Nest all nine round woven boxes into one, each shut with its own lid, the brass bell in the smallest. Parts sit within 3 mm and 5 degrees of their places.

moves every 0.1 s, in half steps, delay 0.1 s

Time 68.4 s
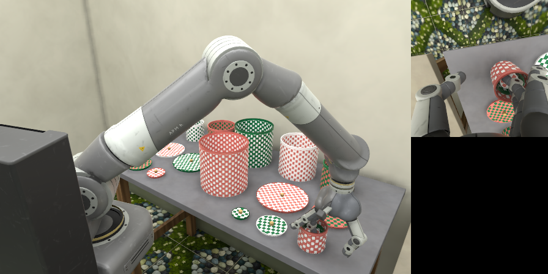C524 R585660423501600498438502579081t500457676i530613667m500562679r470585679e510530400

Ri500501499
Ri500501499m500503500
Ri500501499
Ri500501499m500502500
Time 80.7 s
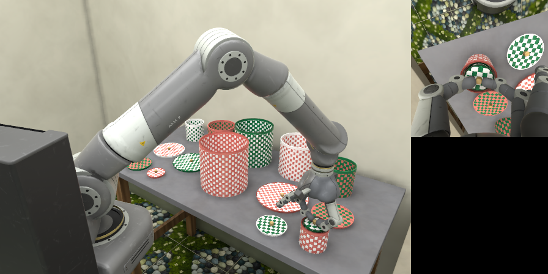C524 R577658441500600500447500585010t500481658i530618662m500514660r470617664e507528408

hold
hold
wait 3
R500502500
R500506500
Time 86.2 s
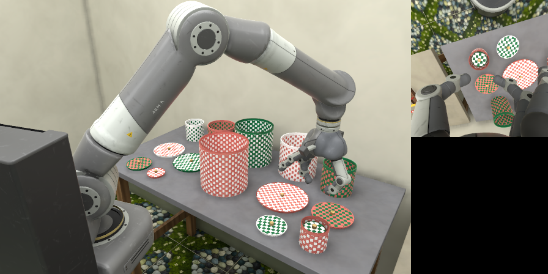C524 R578624441500600500447500585050t500468669i530621660m500542673r470591678e494514405

Rt500494504m500505502 B500500501
Rt500494504m500504502 B500500511
Rt500494503m500505502 B500500528
R497500503t500495503m500505502 B500500544
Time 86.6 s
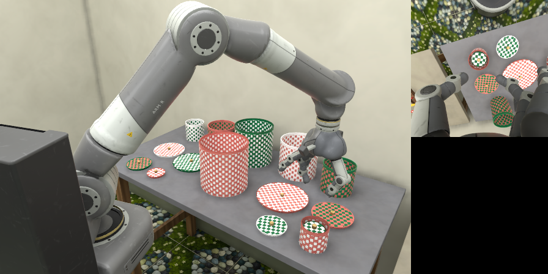C524 R576624444500600500445500584063t500461674i530621660m500548676r470590678e493514407

Rm500505502 B500500551
Rm500504501 B500500547
B500500533
B501500514
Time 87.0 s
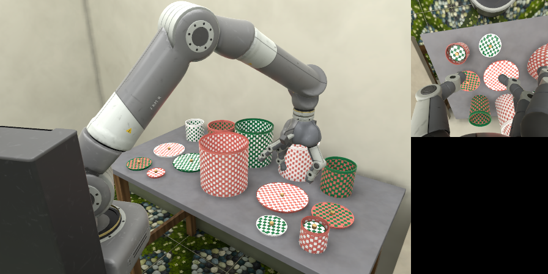C524 R565624465500600500434500575073t500457676i530621660m500554678r470590678e489514416

R503500497 B506500502
B516500498
B527500499
B538500500
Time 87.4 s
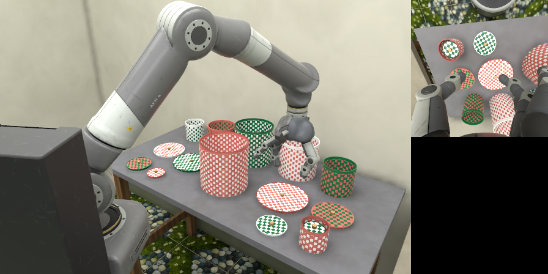C524 R565624469501600500433500574074t500457676i530621660m500554678r470590678e489514419

B547500500
B554500500
B559500500
B563500500
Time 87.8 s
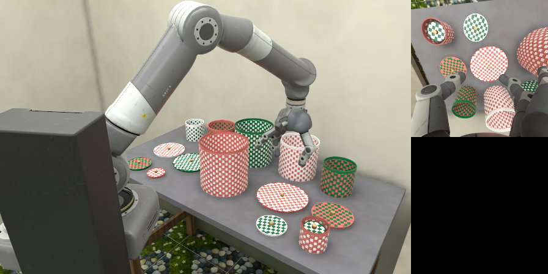C524 R570624492500600500433500574074t500457676i530621660m500554678r470590678e495514446

B564500500
B564500500
B560500500
B555500501
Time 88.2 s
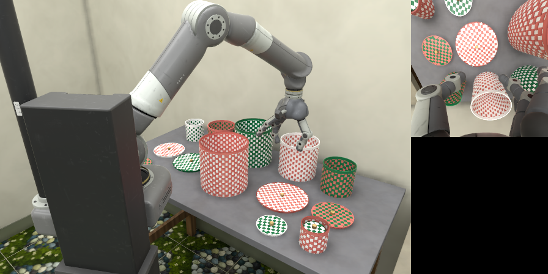C524 R575624517500600500433500574074t500457676i530621660m500554678r470590678e499514467

B548500501
B539500500
B529500500
B519500500
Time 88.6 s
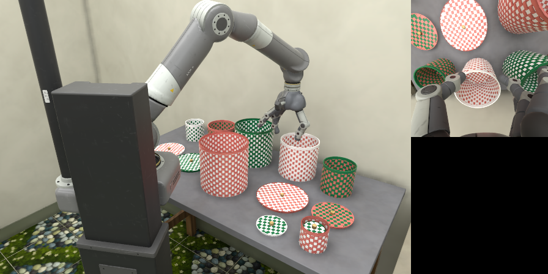C524 R579624540500600500433500574074t500457676i530621660m500554678r470590678e504515491

B508500499
B501500492
B499500479
B499500464
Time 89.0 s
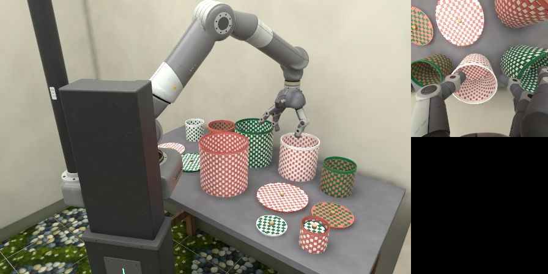C524 R581624541501600500434500575074t500457676i530621660m500554678r470590678e506514491

R501500498 B500500452
R501500496 B500500442
B500500435
R501500498 B500500431
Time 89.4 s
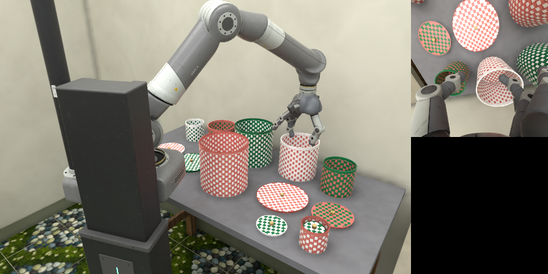C524 R593624517500600500447500585074t500457676i530621660m500554678r470590678e511514480

B500500430
B500500433
B500500439
B500500448
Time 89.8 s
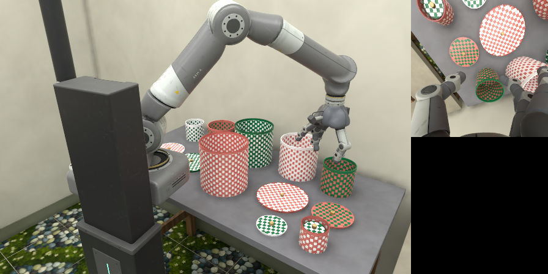C524 R603624484500600500466500594074t500457676i530621660m500554678r470590678e515514465

R499500502 B500500460
B500500474
R499500504 B500500488
R498500506
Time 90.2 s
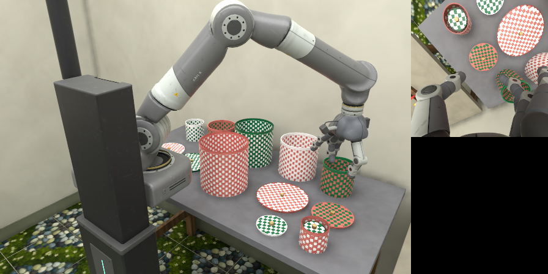C524 R605624467500600500476500597074t500457676i530621660m500554678r470590678e515514459

hold
hold
hold
hold
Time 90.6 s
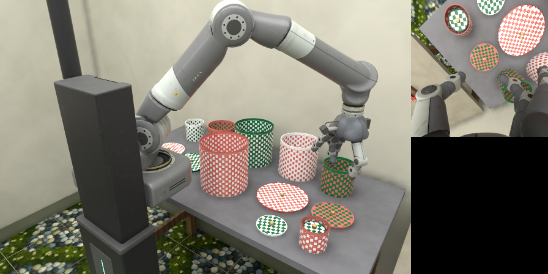C524 R605624467500600500476500597074t500457676i530621660m500554678r470590678e515514459

hold
hold
R499484497
R494470492
R480476471500502500500
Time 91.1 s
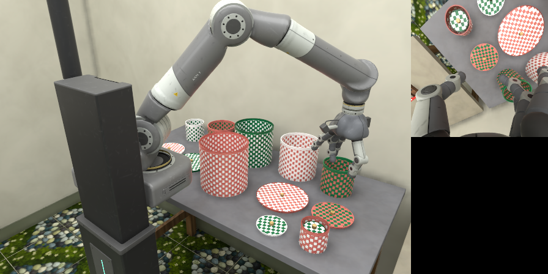C524 R605621467501600500476500597074t500457676i530621660m500554678r470590678e514513459

R466496447500504500500
R457518430498504499500
R452534422497506501500
R450540421497506501500
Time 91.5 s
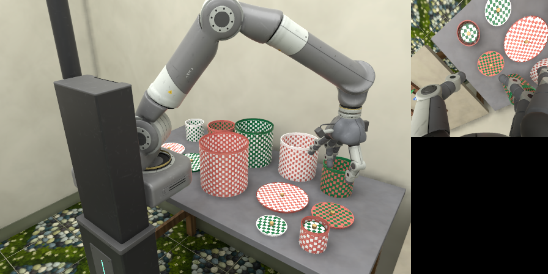C524 R597623454501600499479501598074t500457676i530621660m500554678r470590678e509510456

R450540421498504499500
R450540421498504499500
R450540421498506499500
R452540426
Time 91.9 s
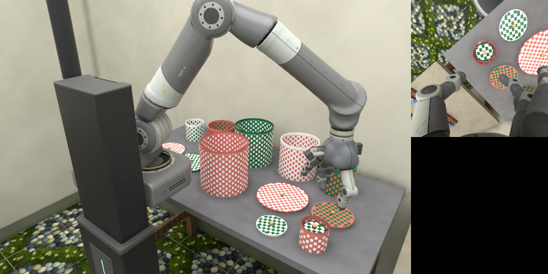C524 R584633434501600498484503599074t500457676i530621660m500554678r470590678e504508449

R458540434497504501500
R470544450
R480546471500502500500
R490538486500502500500
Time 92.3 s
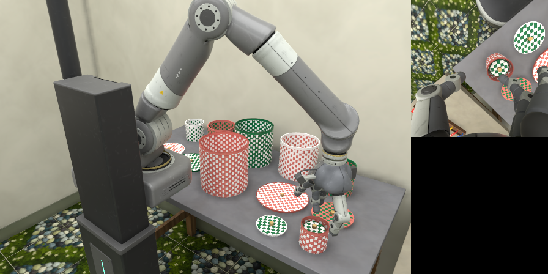C524 R577643423500600497486503599074t500457676i530621660m500554678r470590678e504509444

R496526494
R498516499
R500508500
hold
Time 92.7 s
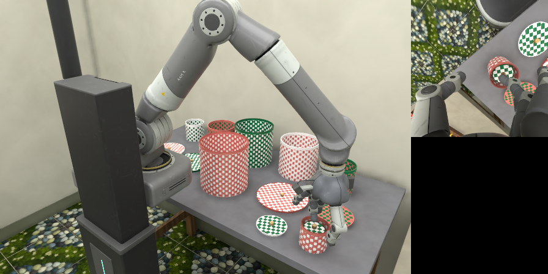C524 R577647422500600497486503599074t500457676i530621660m500554678r470590678e506511443

hold
hold
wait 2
R500512500
R499524502
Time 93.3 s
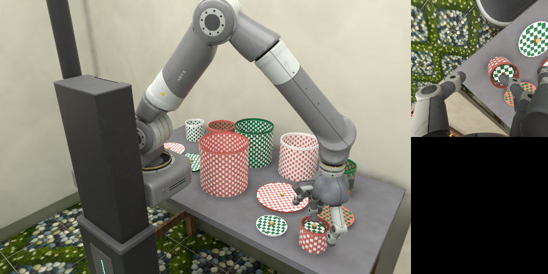C524 R577648422501600497486503599074t500457676i530621660m500554678r470590678e507511443

R499528502
R500526500
R500522500
R500518500
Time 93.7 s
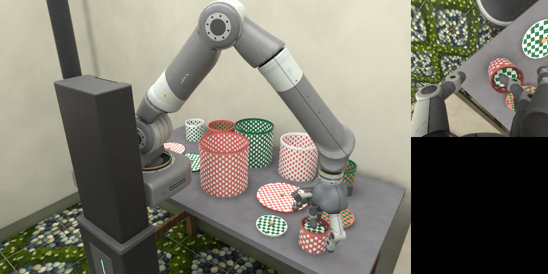C524 R577654422500600497486503599074t500457676i530621660m500554678r470590678e510514442

R500512500
R500506500
hold
hold
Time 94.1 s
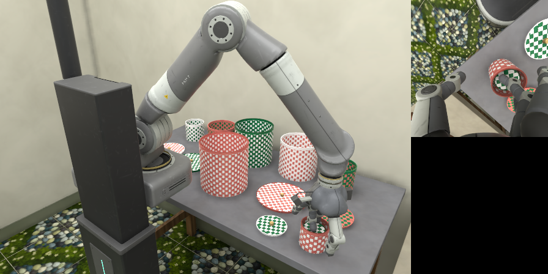C524 R577656422501600497486503599074t500457676i530621660m500554678r470590678e511515442

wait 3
Rm500487501
hold
Rm500488500
Rm500488500
Rm500488500
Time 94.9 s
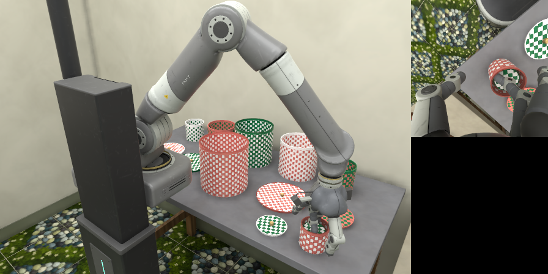C524 R577656422501600497486503599062t500457676i530621660m500542679r470590678e511515442

Rm500487499
Rm500486498r500504499
Rm500486497
Rr500508497
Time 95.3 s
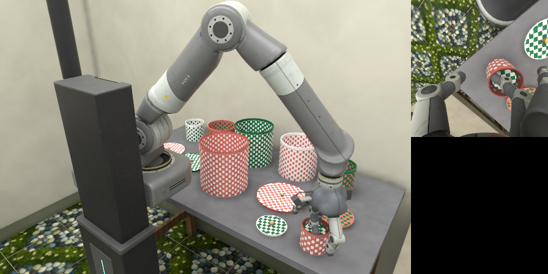C524 R577656422501600497486503599055t500457676i530621660m500535679r470586680e511515442

Rr500513495
Rr500516493
hold
R499498502
R499492502
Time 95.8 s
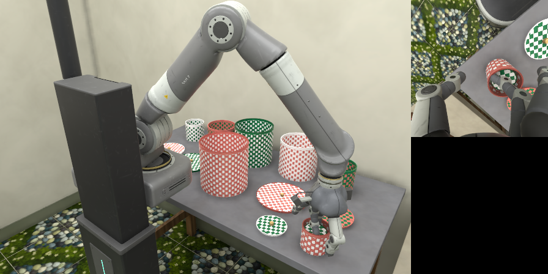C524 R577656423501600497486503599055t500457676i530621660m500535679r470586680e511515442

R500486500r500506497
R500484500500498500500r500510495
R500486500r500513494
R500490500r500516493
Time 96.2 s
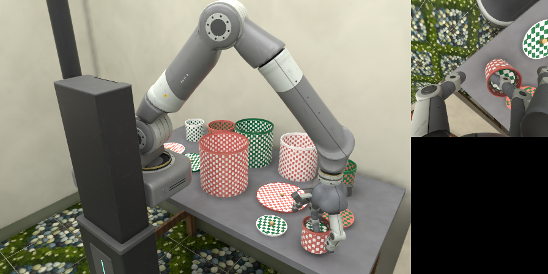C524 R577653423501600497485503599053t500457676i530621660m500534679r470584680e509513442

hold
hold
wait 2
R498498499
hold
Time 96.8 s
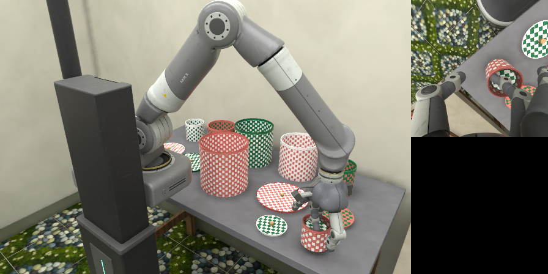C524 R577652423501600497485503599054t500457676i530621660m500535679r470585680e509513443

hold
hold
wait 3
R499484502
R498464506
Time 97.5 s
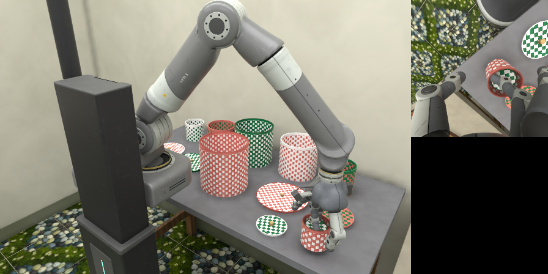C524 R577651423500600497485503599054t500457676i530621660m500535679r470585680e508512443

R491446520
R482438536
R475440557
R466444575
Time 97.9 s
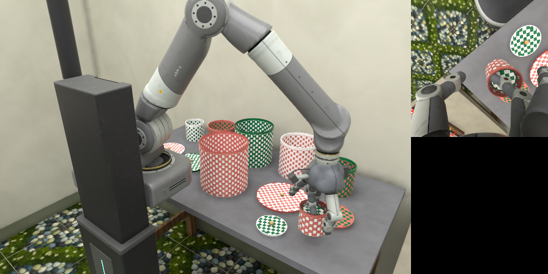C524 R574640428501600496485504599054t500457676i530621660m500535679r470585680e502507447

R464446581
R461446582
R461446582
R463448583
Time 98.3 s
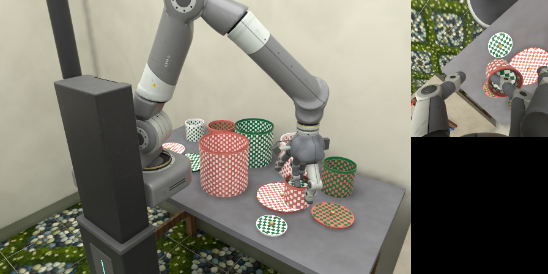C524 R565626449501600496485504599054t500457676i530621660m500535679r470585680e485497459

R464448581
R464446581
R463446583
R463446583
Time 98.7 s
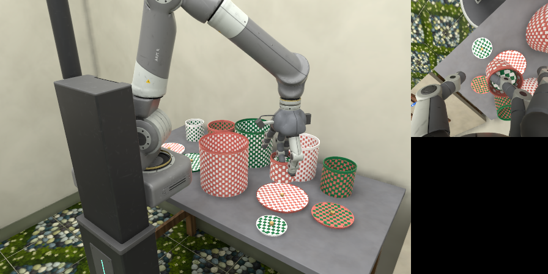C524 R556614467501600496485504599054t500457676i530621660m500535679r470585680e471493465

R464448581
R464448581
R463446583
R462450585
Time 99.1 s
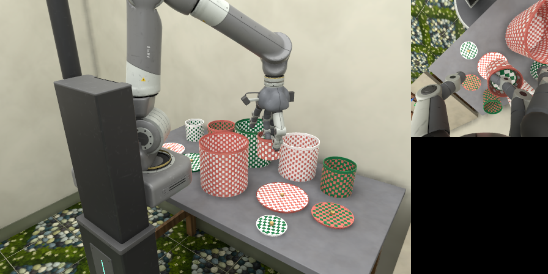C524 R549604483501600496485504599054t500457676i530621660m500535679r470585680e462492468

R461464588
R460480592
R459492594
R459498596501502503500
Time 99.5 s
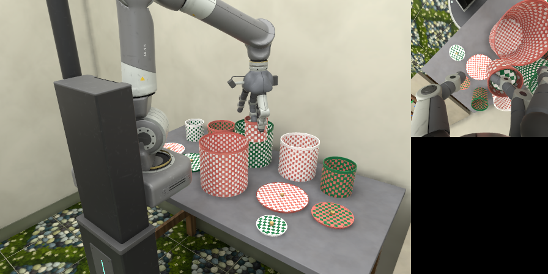C524 R539597506501600496485504599054t500457676i530621660m500535679r470585680e454492471

R457500595
R457500595
R457500595
R457500595504498501500
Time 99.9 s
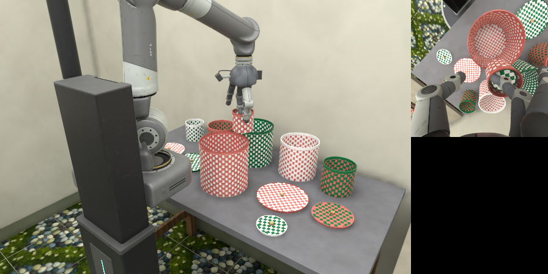C524 R529597527500600496486504599054t500457676i530621660m500535679r470585680e457492472

R458502594
R458502594
R458508594502500501500
R458514594e556510522
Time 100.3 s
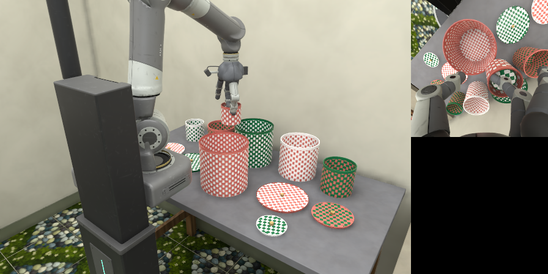C524 R519598548500600496486504599054t500457676i530621660m500535679r470585680e465493476

R458518594
R460520592
R458522594
R458524592
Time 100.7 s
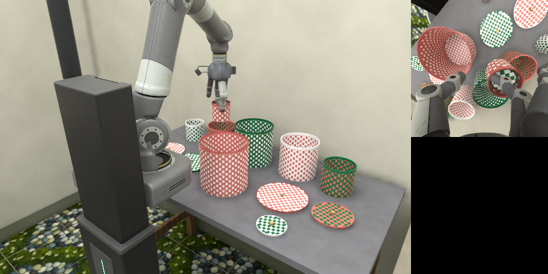C524 R510602569500600496486504599054t500457676i530621660m500535679r470585680e480497485

R458522592
R458522592
R458522592
R458522592
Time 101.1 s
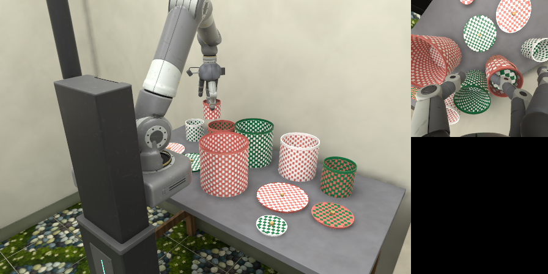C524 R500607590500600496486504599054t500457676i530621660m500535679r470585680e489505500

R458522592
R460524592
R460526592504500501500
R462524585
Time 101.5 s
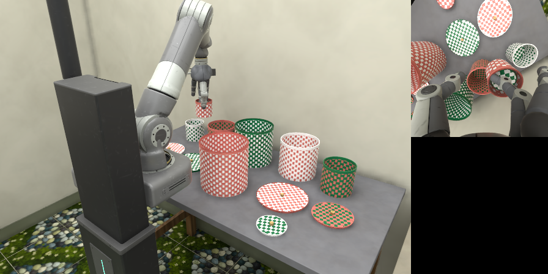C524 R490613611499600496486504599054t500457676i530621660m500535679r470585680e491516519

R477514552
hold
R504496499503500499500
hold
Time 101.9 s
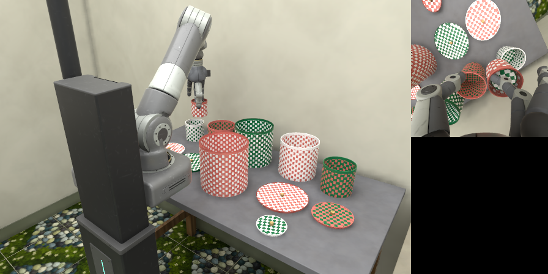C524 R487614617499600497486503599054t500457676i530621660m500535679r470586679e490520524

hold
R482512538e500528532
R466522573
R465532577
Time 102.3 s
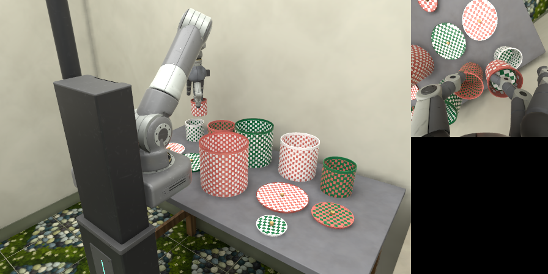C524 R484617626499600497486503599054t500457676i530621660m500535679r470586679e489526532

R473534559
R483532534
R491536520
R496532511
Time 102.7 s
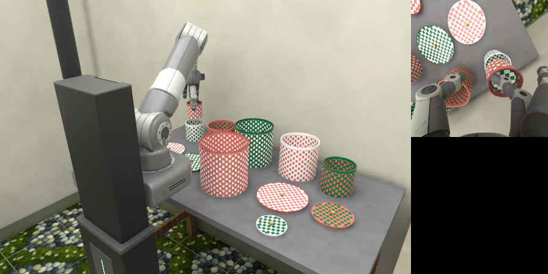C524 R479625635499600497486503599054t500457676i530621660m500535679r470586679e486535541

R499524504
R500514500
R500508500
hold
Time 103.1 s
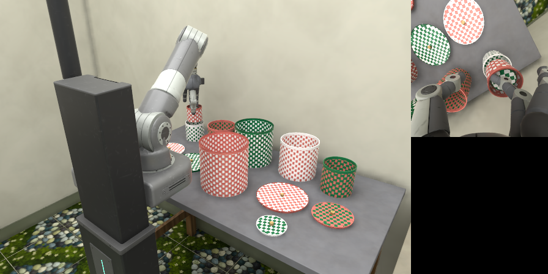C524 R479629636499600497486503599054t500457676i530621660m500535679r470586679e486537542

hold
hold
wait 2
R499512497502500501500
R497526497
